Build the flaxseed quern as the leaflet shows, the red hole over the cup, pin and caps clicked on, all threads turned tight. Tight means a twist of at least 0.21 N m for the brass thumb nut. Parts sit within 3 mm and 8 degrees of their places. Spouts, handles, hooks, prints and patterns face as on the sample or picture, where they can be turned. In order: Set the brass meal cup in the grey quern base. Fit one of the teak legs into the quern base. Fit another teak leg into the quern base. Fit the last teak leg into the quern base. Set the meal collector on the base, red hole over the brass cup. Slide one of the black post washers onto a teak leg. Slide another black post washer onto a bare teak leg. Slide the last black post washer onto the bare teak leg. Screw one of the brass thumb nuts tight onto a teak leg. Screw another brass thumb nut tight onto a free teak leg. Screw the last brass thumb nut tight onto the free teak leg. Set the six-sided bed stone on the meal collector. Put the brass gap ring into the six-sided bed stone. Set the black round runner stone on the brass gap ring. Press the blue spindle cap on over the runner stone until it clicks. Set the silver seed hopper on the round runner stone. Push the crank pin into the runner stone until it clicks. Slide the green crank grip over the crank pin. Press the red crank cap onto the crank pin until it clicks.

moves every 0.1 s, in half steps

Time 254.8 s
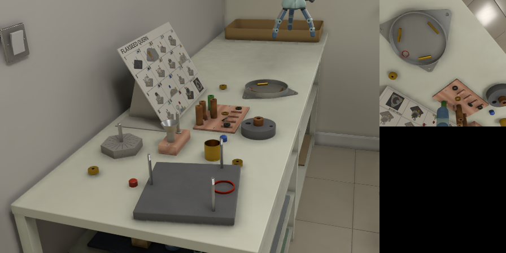C525 R593600678500600500493500400142t500418647i571541647m429541647e660497638

hold
B501501499
B505505497
B509510495
B514514492
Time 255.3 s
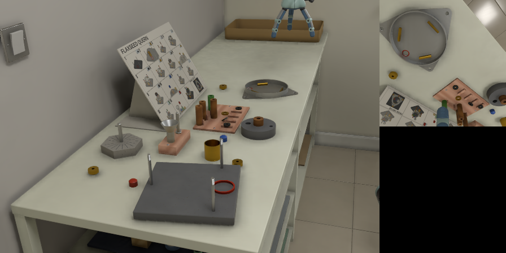C525 R592600678500600500492500400142t500418647i571541647m429541647e658497637

B518519489
B522523486
B526526484
B529529483
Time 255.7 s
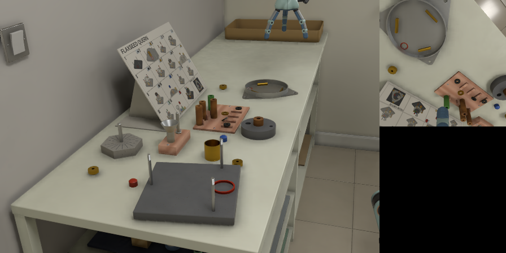C525 R585600673500600500488500401142t500418647i571541647m429541647e649497630

B532531481
B534534480
B535535479
B535536478
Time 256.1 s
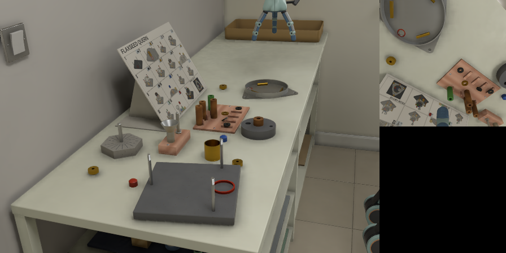C525 R574600668500600500483500402142t500418647i571541647m429541647e634497620

B536536478
B536536478
B536535479
B533533480
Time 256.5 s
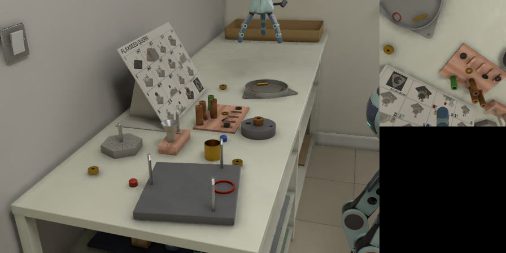C525 R561600663500600500476500403142t500418647i571541647m429541647e618497611

B532532481
B529530482
B525526485
B522522487
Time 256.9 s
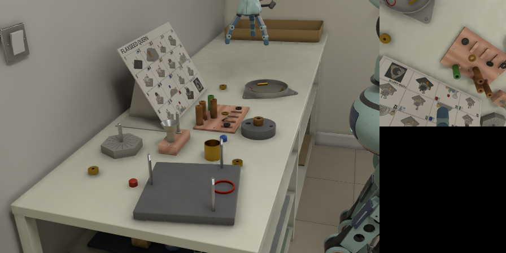C525 R548600658500600500470500405142t500418647i571541647m429541647e604497604

B518517489
B513514491
B509510494
hold
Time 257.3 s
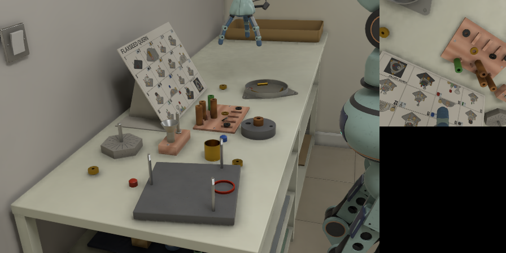C525 R543600657500600500468500405142t500418647i571541647m429541647e597497601

hold
hold
hold
hold
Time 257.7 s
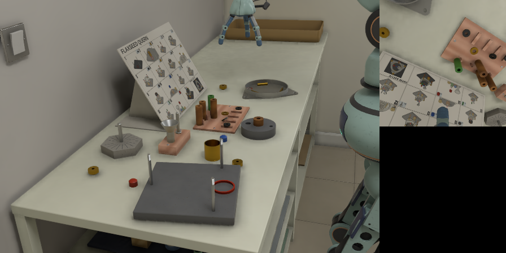C525 R543600657500600500467500405142t500418647i571541647m429541647e597497601

hold
hold
hold
hold
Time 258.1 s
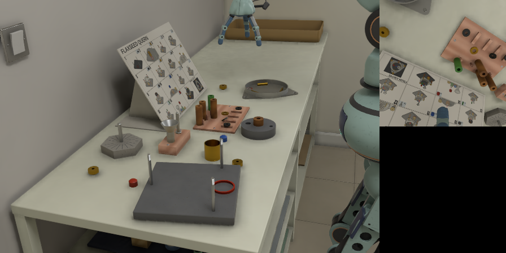C525 R543600657500600500467500405142t500418647i571541647m429541647e597497601

hold
Rt500498499i502501499m498501499
Rt500490495i509505495m491505495
Rt500481488i518510489m482510489
Rt500477483i521512484m479512484
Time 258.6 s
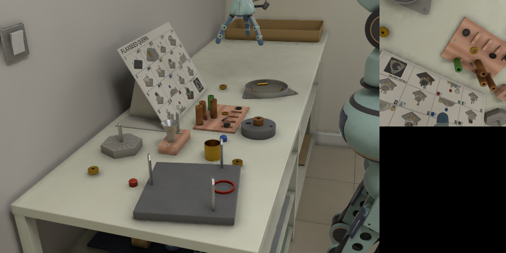C525 R543600657500600500467500405142t500405639i582547640m418547640e597497601

Rt500482485i517510486m483510486
hold
hold
hold
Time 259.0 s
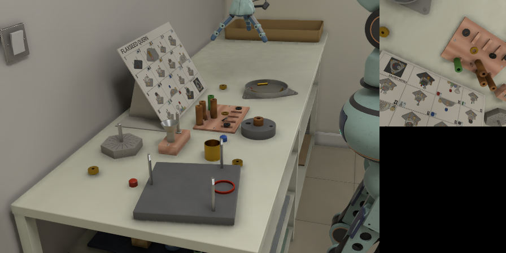C525 R543600657500600500467500405142t500391627i595555629m405555629e597497601

R498500492t500501501i499500500m501500500
R488498456t500512510i489494508m511494508
R475500417
R470510398t500512509i489494508m511494508
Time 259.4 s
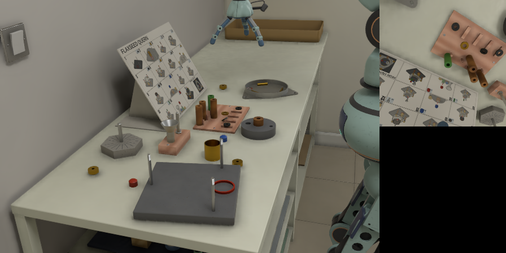C525 R539600645500600500467500405142t500401636i586550636m414550636e597495597

R472520399t500512508i492495506m508495506
R472530399t500511508i488493509m512493509
R472536402t500510507i489493508m511493508
R471540404t500509505i489494506m511494506
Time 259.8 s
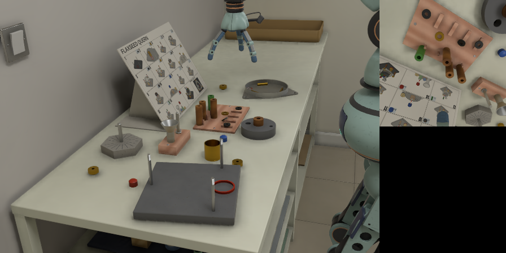C525 R533607623500600501467501405142t500414645i575543644m425543644e595493588

R471542404t500509503i489494503m511494503
R471544404t500508501i490494501m510494501
R474544407t500506500i489493500m511493500
R474546407499502502500t500504500i490494500m510494500
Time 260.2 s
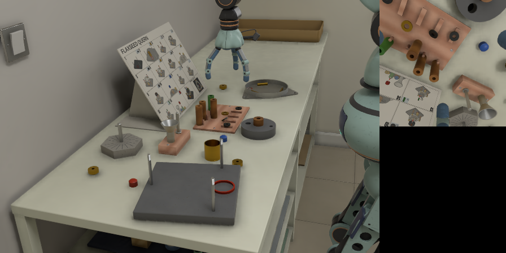C525 R527617602500600501467501406129t500424647i561535646m439535646e589495581

R473546409t500508500i489494500m511494500
R473548409t500510500i489494500m511494500
R472550406498500499500t500510500i489494500m511494500
R472550406t500508500i489494500m511494500
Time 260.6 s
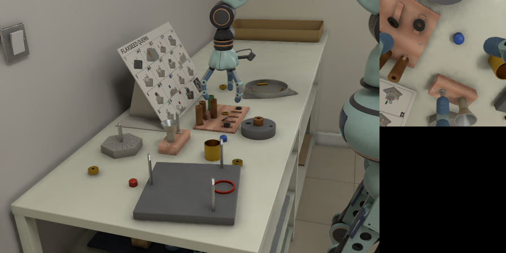C525 R521627582501600501467501406102t500435647i548528646m452528646e580499574

R473548409t500508500i489494500m511494500
R474548407t500509500i489494500m511494500
R473548409t500510500i496497500m504497500
R472548406499500502500t500510500i496497500m504497500
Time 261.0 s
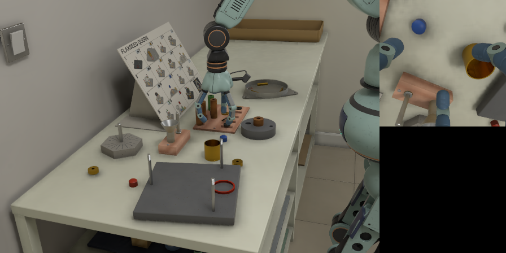C525 R516637564501600501467501406081t500444647i538522646m462522646e571507565

R475544410t500510500
R479536424t500510500
R483524445t500503499i493496499m507496499
R489512471t500513498i480489495m520489495
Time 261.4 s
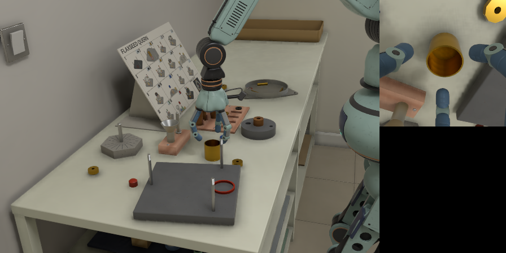C525 R511645548500600501466501406069t500455647i536520646m464520646e565514556

Rt500505499i495497499m505497499
R500500500t500502500i505503501m495503501
hold
Rt500497501
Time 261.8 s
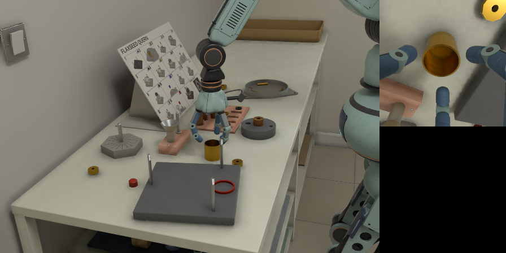C525 R511645546500600500466500406063t500459646i534519646m466519646e565514555

R500504500
R499528502
R498550503
R498544503500502500500
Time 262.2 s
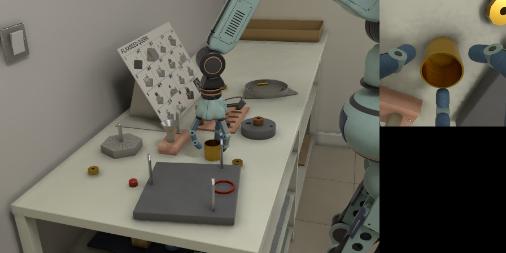C525 R511651547500600500466500406066t500458647i535520646m465520646e562518555

R499526502
R500510500
hold
hold
Rt500512500i490494500m510494500
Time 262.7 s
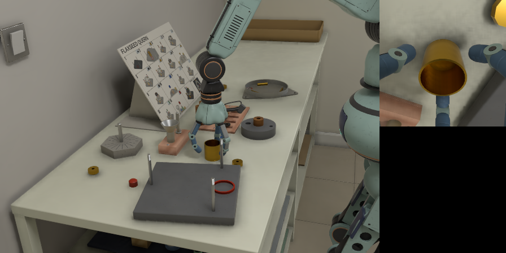C525 R510654547500600500466500406066t500458647i535520646m465520646e561520555

hold
Rt500512500i490494500m510494500
Rt500505499i494497499m506497499
Rt500509496i488493495m512493495
Rt500515494i480489491m520489491
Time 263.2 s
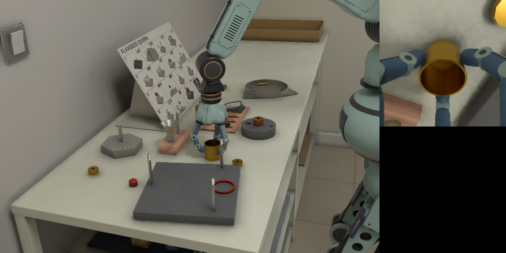C525 R511654547500600500466500406045t500470646i526515646m474515646e561520555

Rt500516494i480488491m520488491
hold
Rm519489491
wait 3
R500492500
R500480500
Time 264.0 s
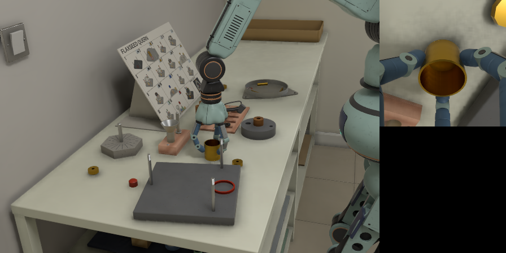C525 R510654547500600500466500406044t500470646i526515646m474515646e561520555

R500474500
R500476500
R503484499
R500492500
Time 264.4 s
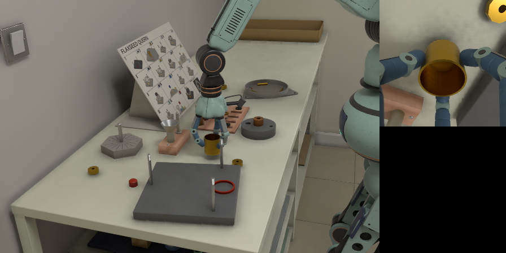C525 R511649547500600500466500406044t500470646i526515646m474515646e563517555

hold
hold
R500498500
R498478487
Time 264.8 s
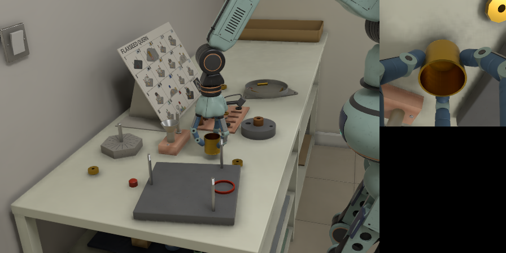C525 R511649547500600500466500406044t500470646i526514646m474515646e563517555

R492446466
R485424448500502500500
R482420437
R480432429498502499500
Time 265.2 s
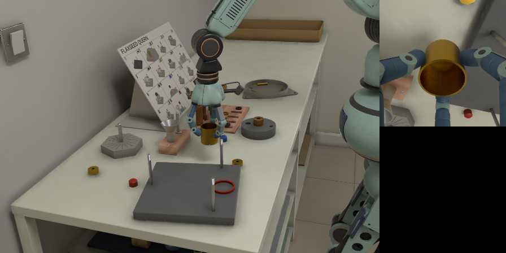C525 R508634537500600500465500406044t500470646i526514646m474515646e569510551

R478444421498504499500
R478464412
R484488406500502500500
R495514406500502500500
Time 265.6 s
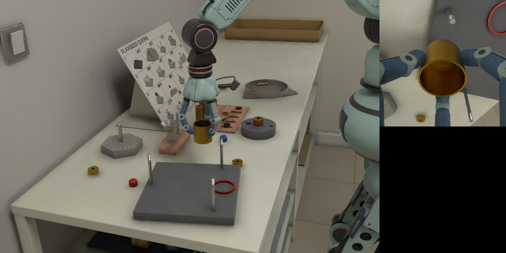C525 R504626518500600500463500407044t500470646i526514646m474515646e569512542

R510534409500504500500
R525546418
R541550427497502501500t500515495i480490492
R549546441497502501500
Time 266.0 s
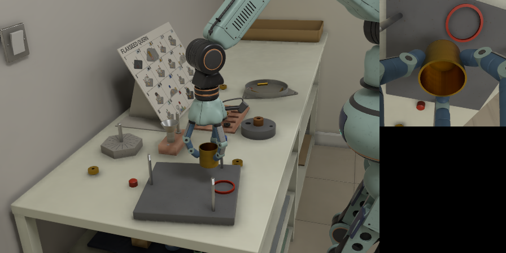C525 R509636499500600500461500408044t500470646i526515646m474515646e568518532

R544532458
R530518475500502500500
hold
R503500499
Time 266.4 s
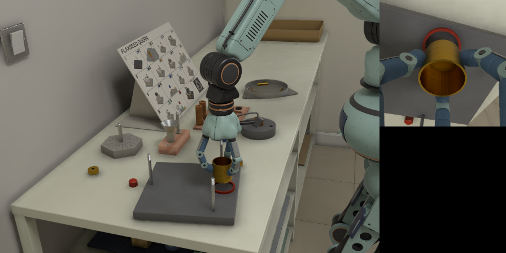C525 R515640493500600500459500409044t500470646i526515646m474515646e570518527

hold
hold
R505518503
R507534504
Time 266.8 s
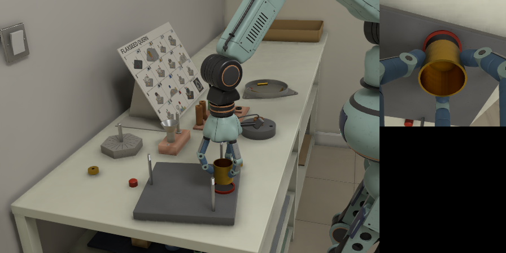C525 R516643494500600500459500409044t500470646i526515646m474515646e569519527

R503530502498500499500
R497518501
R496512500
R498510499
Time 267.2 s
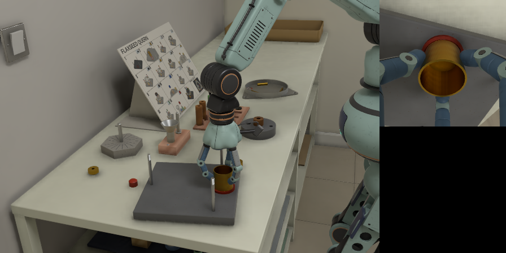C525 R516647494501600499459500409044t500470646i526515646m474515646e568522527

R500506500
hold
hold
R500500500t500507498i490494497m510494497
Rt500501500i499500500m501500500
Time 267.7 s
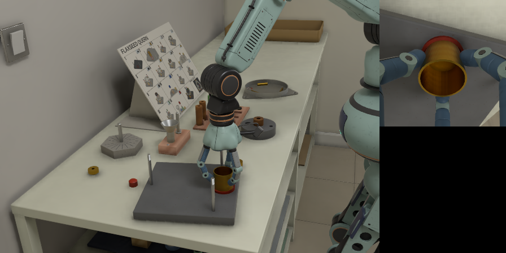C525 R516648494501600499459500409044t500470646i526515646m474515646e567522527

Rt500498500i502501500m498501500
Rt500496500i503502500m497502500
Rt500493500i506504500m494503500
Rt500493500i506504500m494504500
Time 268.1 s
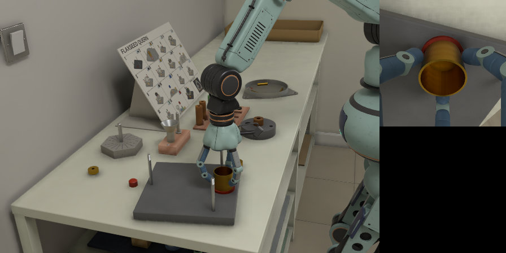C525 R516648494501600499459500409052t500466646i529517647m471517646e567522527

Rm496503500
Rt500498500i502501500
hold
hold
R500486500
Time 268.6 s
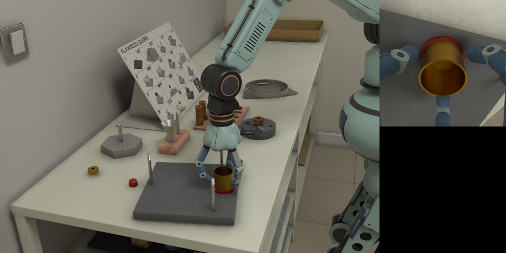C525 R516648494501600499459500409062t500461646i534520647m467520646e567522527

R500460500
R493438512500504500500
R481426538502510501500
R471426560502516501500t500512500i490494500m510494500
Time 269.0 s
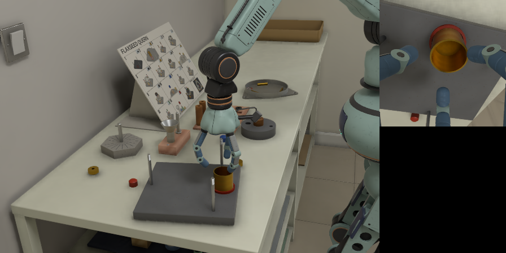C525 R514636497500600500456500410062t500461646i534520647m467520646e571515531

R470434575499522502500
R473444586499526502500t500502500i498499500m501499500
R478456593500526500500t500505499i492495498m507496498
R480468597500522500500t500502500i497498500m503498500
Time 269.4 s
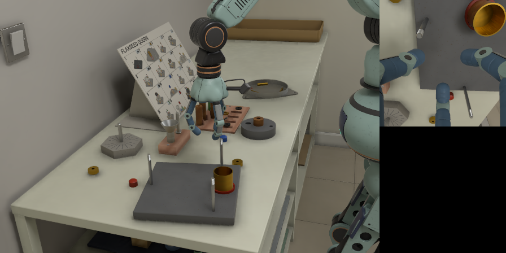C525 R508623515499600499441498419046t500469646i527516647m473516646e573508542

R483478603501522503500t500508498i491495497m508495497
R487488605501522503500t500512496i487492494m513492495
R489496609500522500500t500502499i497498499m503498499
R492504608500520500500t500496502i505503503m496502503
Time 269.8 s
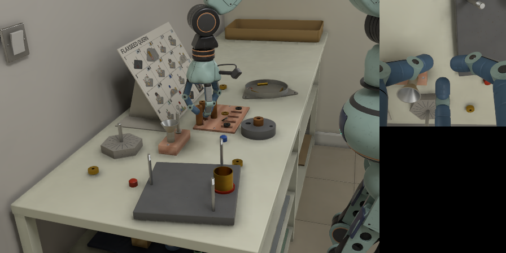C525 R505620535497600499430497429023t500479644i516509643m483510643e574504554

R494510604501518503500
R496514605501518503500
R497518604502518501500
R499522605500518500500m499501500
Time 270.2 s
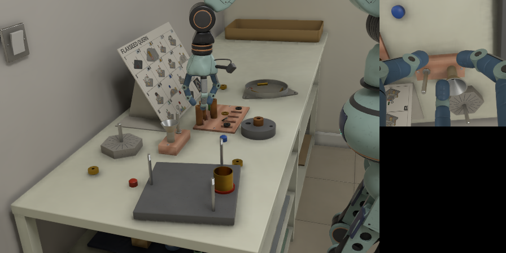C525 R504623562496600499419496441037t500473647i523513647m477513647e573505564

R498526602499516502500
R498530602501514503500
R498532602502512501500
R498534602500512500500
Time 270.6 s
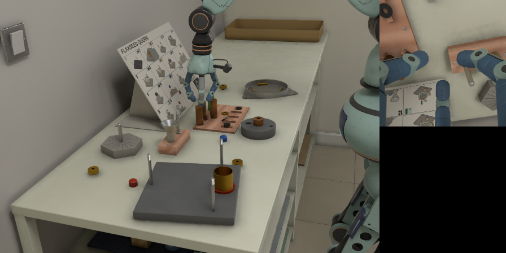C525 R503629584495600498413495450038t500473647i523513647m477514647e571509575

R498536602500512500500
R496534589502510501500
R494528568502506501500
R494518543
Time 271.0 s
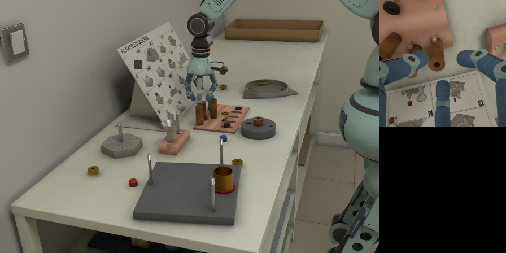C525 R502637604495600498410495457038t500473647i523513647m477514647e568516585

R497506517
hold
R500500500
hold
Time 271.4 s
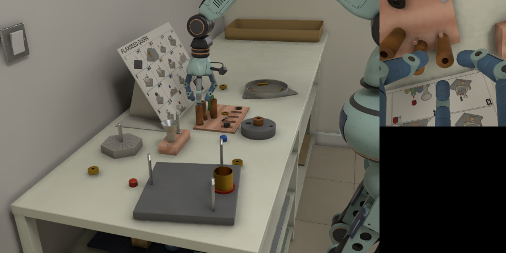C525 R502638606495600499410495457038t500473647i523513647m477514647e567517587

R498514499500502500500
R496538495
R494546494
R495534497
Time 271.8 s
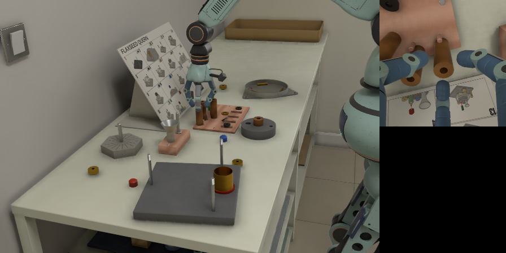C525 R501643605495600499410495458038t500473647i523513647m477514647e564521587

R498514499
hold
R500500500
Rt500506500i494497500m505497500
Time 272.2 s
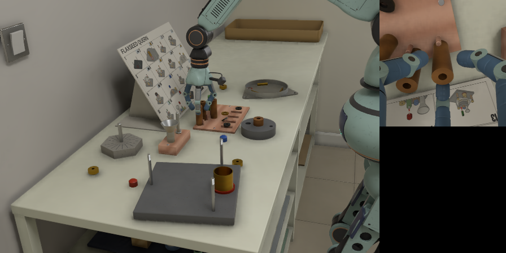C525 R501646605495600499410495458038t500473647i523513647m477514647e564522587

Rt500504499i498499499m502499499
Rt500505498i493496497m507496497
Rt500505500i495497500m504497500
Rt500503501i497498501m506497501
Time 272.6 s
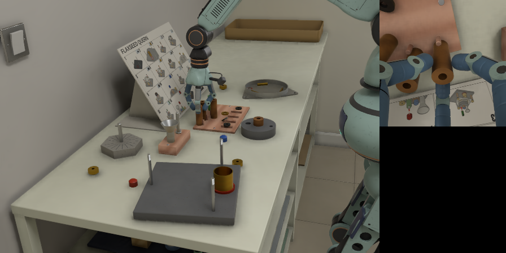C525 R501646605495600499410495458024t500480646i517510646m483510646e564522587

Rt500502501i498499501m501499501
Rt500504500i496498500m503498500
Rt500502499i497498499m502499499
Rt500505498i493496497m507496497
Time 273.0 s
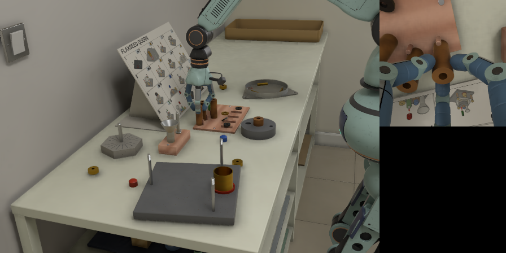C525 R501646605495600499410495458020t500482646i515509647m484509646e564522587

Rt500506497i492495495m509495495
Ri491494495m509495495
Rt500507497
hold
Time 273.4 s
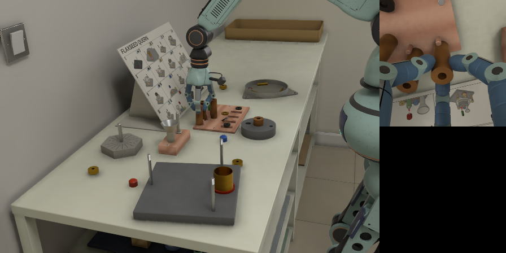C525 R501646605495600499410495458018t500482646i514508646m485508645e564522587

hold
Rm509495496
Ri491495495
R500498500t500508496
R500486500i490494495
R500472500m510494495
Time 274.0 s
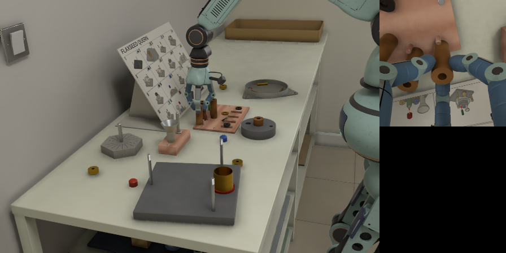C525 R501645605495600499410495458018t500482646i514509646m485508646e564521587

R503470499
R503476499
R500486500
Rt500509496i490493494m511493494
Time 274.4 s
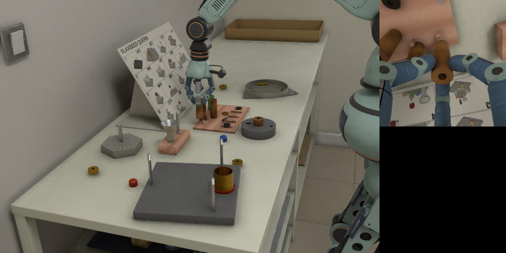C525 R501640605495600499410495458018t500482646i514509646m485508646e566518586

Ri489493494
hold
R499498493
R495490456
